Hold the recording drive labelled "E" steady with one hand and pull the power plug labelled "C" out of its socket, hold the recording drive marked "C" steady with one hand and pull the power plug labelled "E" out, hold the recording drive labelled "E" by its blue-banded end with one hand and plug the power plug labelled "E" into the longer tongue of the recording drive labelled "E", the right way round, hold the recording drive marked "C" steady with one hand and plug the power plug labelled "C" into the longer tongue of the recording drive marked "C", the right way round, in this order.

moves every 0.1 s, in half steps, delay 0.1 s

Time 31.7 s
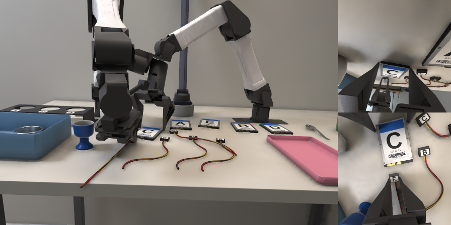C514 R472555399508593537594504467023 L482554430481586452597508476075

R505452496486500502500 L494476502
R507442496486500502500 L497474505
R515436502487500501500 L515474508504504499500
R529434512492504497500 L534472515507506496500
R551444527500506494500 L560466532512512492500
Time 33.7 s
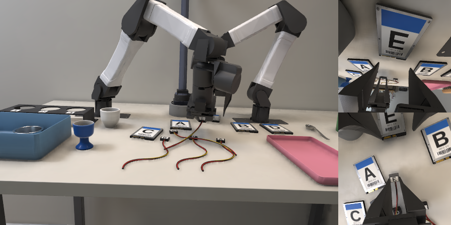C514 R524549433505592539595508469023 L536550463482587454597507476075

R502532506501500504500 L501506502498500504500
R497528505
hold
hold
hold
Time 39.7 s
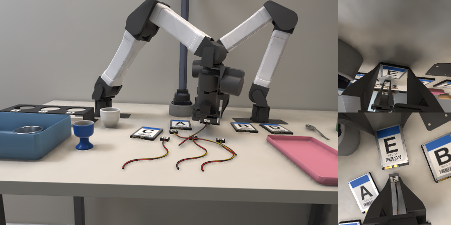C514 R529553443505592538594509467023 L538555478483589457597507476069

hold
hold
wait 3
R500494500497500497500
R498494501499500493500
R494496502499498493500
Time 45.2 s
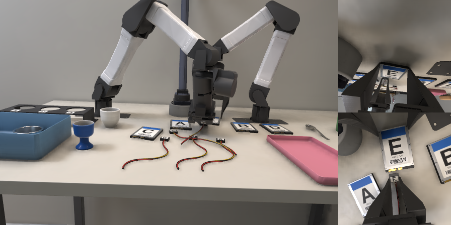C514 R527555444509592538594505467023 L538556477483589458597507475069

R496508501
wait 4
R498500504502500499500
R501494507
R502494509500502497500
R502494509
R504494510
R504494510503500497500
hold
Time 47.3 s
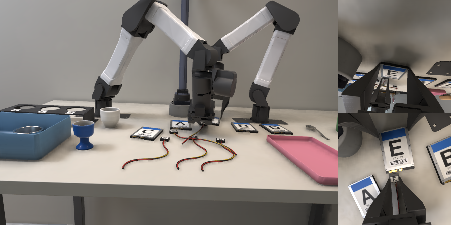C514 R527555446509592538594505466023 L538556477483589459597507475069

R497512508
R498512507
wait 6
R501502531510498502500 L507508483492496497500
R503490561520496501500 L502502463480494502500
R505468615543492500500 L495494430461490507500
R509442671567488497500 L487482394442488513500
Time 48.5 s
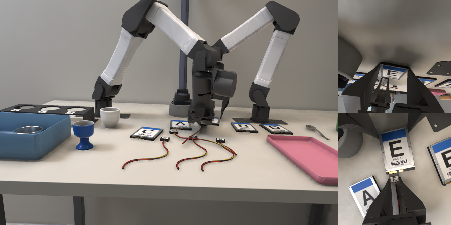C514 R527555447508592539594506466023 L538555477483589458597507476069

R510416715588488497500 L484472363425484518500
R513392746606488497500 L478460338411484522500
R516382758612488498500 L476454330405484525500
R520376756615490498500 L473450324400484526500
R521374755 L472450325
R522382741609492497500 L470452335406488526500
R525418680578492495500 L473468378432492522500
R524458609543494494500 L476484428461496516500
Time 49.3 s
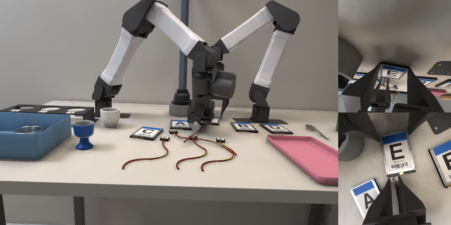C514 R525555451506590543594509468023 L540556476486588455597504478069

R521484545513498494500 L488496471483498507500
R515502492493500495500 L501506504502500499500
R510508472488500495500 L508508512505498496500
R505512461486502496500 L513510512505498493500
R504512462485502498500 L514510509505498493500
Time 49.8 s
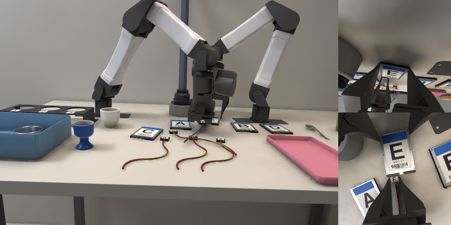C514 R527556447508593537594506465023 L538556478483589459597507475069

R504510468487502498500
R504506483493498498500 L514510504502496493500
R503504497497498497500 L513508499500496494500
R504504499499498496500
R503504497
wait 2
R504504499499498498500 L508506501502498496510
R503502500499500498500 L506504500500500497500
R502500499 L501502502
R502500499500500500500 L501500502500500500500
L500492506
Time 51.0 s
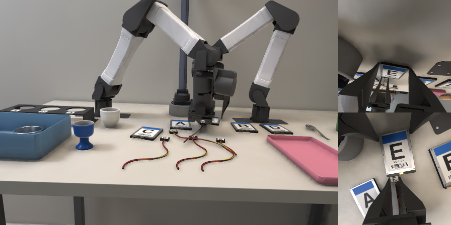C514 R527555448508593537594506466023 L538555477483589458597507475075

L502482509501500502500
L505470514
L508462522504500502500
R506502498500492500500 L508464522
R509504495500484500500 L510472518
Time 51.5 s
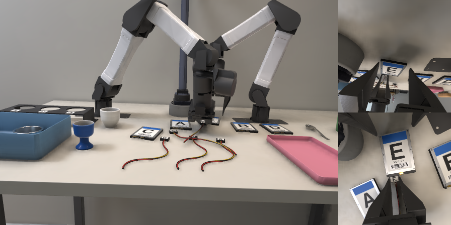C514 R527555448507593537594506466023 L539552479483589458597507475075

R515504492500476500500 L506480513
R516504494500472500500 L504486510
R514504495500476500500
R511504498500482500500
hold
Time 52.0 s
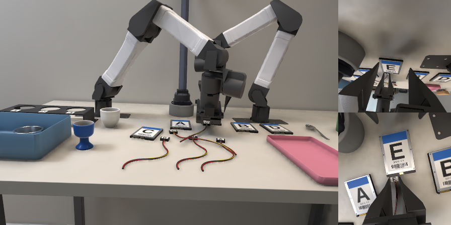C514 R530555446502592538598506481023 L541549481484589458597506475075

hold
R503506500498496501500
hold
hold
R501506502500496500517
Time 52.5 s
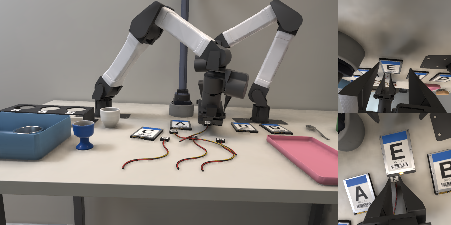C514 R530555446501592538598506483023 L541549481484589458597506475075

hold
hold
hold
R502500499498498501500
R502488493497500500500
R499480490497500497500 L497494503
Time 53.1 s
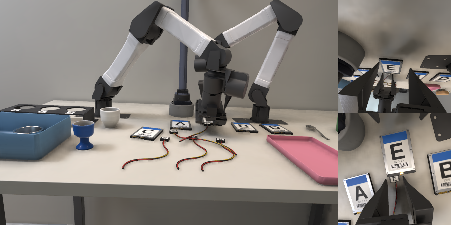C514 R530555446501592538598506483040 L541549481484589458597506475075

R498474491 L499500496500500503500
R497468487499500496500 L501502489498502501500
R495462483502500493500 L501502483497502503500
R492460478505500490500 L500500473495502504500
R486462475508496488500 L497498463494504505500
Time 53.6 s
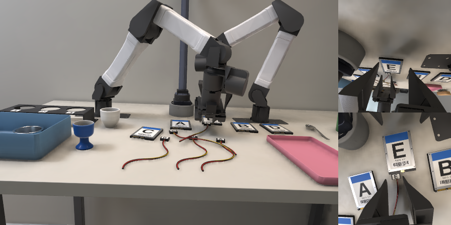C514 R529552444501592539598506483040 L541549479482589458596507475075

R472468468511494491500 L491498444491504505500
R459476459513490491500 L485498420490502506500
R445482450512486492500 L481498397488500505500
R437488443506484495500 L480498380486496505500
R433496445504482499500 L477500374486494505500
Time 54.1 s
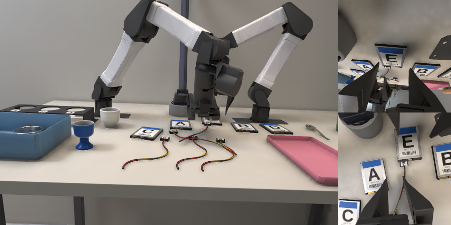C514 R520547437503589546600502490040 L538549464479586453596509473075

R433506447500482503500 L476504375484494503500
R435510450498484507500 L472504381487496503500
R438514453495486507500 L469500386487496503500
R446514457495486507500 L473500399488498505500
R454514466497488508500 L475498413490500504500
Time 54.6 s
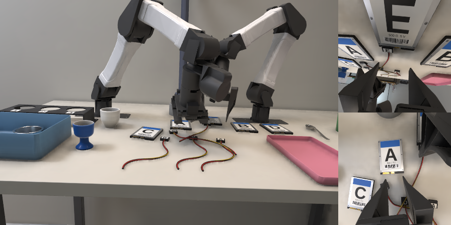C514 R507548426496590544600503502040 L532549439478579443596509475075

R463516476498490507500 L478500432
R471518485498494507500 L486508454496500501500
R478518490500496506500 L493512471497500500500
R483518496 L494510484
hold
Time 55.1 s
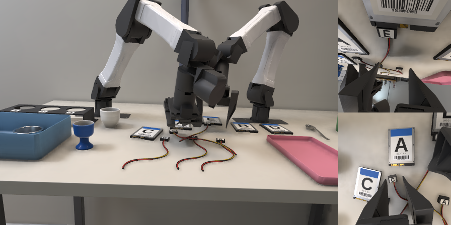C514 R501550422491590542600507507040 L530550428477576439596509475075

hold
R493512498
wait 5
R493508492499498498500
R492506488495496497500
R489518488496496498500
R489528491
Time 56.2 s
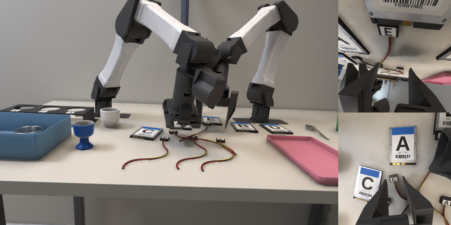C514 R501551422491591541599506508040 L529550427477576439596509475075

R492528494500498500500
R493526495
hold
R492518499
hold
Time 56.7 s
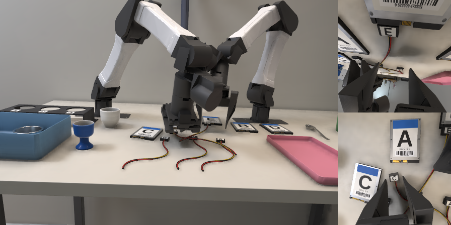C514 R500554421492591540599505509040 L529550427477576439596509475075

hold
hold
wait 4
R496508498501500502475
R497504500500500500500
R499504498
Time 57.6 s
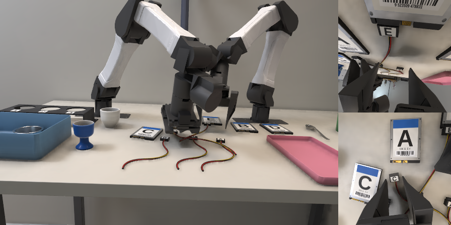C514 R500554421492591540599505509029 L529550427477576439596509475075

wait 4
R497496503498500501500
R497488505496500501500
R495478504493500501500
R497468503490500501500
R499452498485498498500
R497440500482498497500 L500506500
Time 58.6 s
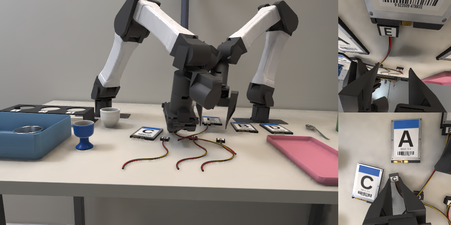C514 R500553421491592537599506509023 L529550427477576439596509475075

R496428493478500496500 L494502500500500500500
R497428487479504494500 L485496498498500501500
R495440486488506492500 L475492495497500503500
R492458488496506490500 L463486495495502504500
R477472483504510489500 L448484498494502505500
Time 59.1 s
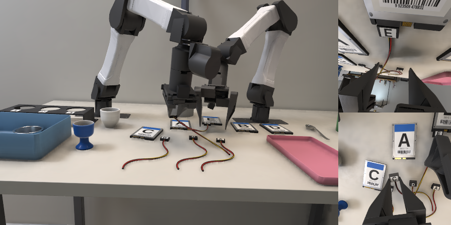C514 R499541419494596526600504508023 L528551427478576439596508475075

R463480473509516489500 L431482500491502505500
R446496462515524490500 L406486502493502504500
R436512455519530491500 L388488505494502500500
R431524449520534493500 L373492507
R431534446517534498500 L370496510497500497500
